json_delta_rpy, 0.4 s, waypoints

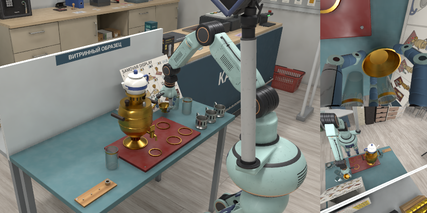R 541 -112 44, 14 -8 -99, 84 -52 16, 73, tips 0 -26 146, 46 26 147, -48 27 147. Base. Camera -483 1224 879, 56 -70 -44, -77 -64 3

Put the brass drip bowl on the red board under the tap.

{"arm": {"position": {"x": -2.2, "y": 0.4, "z": 159.4}, "grip": 0.41, "thumb": {"thumb_x": 0.0, "thumb_y": 4.0, "thumb_z": -1.0}, "index": {"index_x": -9.4, "index_y": -4.7, "index_z": -1.0}, "middle": {"middle_x": 10.0, "middle_y": -4.0, "middle_z": 0.0}}}
